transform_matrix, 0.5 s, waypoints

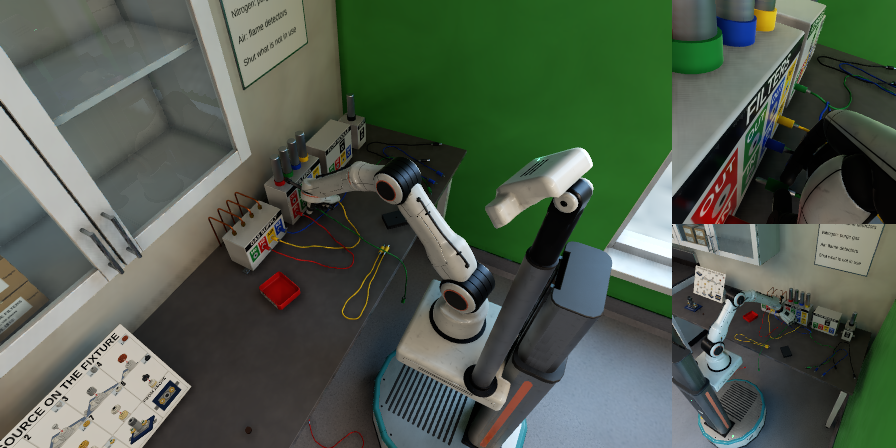R 750 -227 872, 34 9 -94, 0 -100 -9, 0, tips 25 53 155, 26 81 156, 9 65 89, -14 62 79, -32 60 71. Base. Camera -6 683 2049, 39 -55 -73, -85 -51 -7
matrix: 0.941 -0.001 0.338 0.750 -0.033 -0.996 0.088 -0.227 0.336 -0.094 -0.937 0.872; gripper: 0.000; thumb: 0.025 0.053 0.155; index: 0.026 0.081 0.156; middle: 0.009 0.065 0.089; ring: -0.014 0.062 0.079; little: -0.032 0.060 0.071
base: 0.000 0.000 0.000

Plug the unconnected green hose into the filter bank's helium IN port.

matrix: 0.941 -0.001 0.337 0.760 -0.032 -0.996 0.088 -0.227 0.336 -0.093 -0.937 0.876; thumb: 0.027 0.070 0.146; index: 0.029 0.065 0.148; middle: 0.009 0.065 0.088; ring: -0.014 0.062 0.078; little: -0.031 0.060 0.071
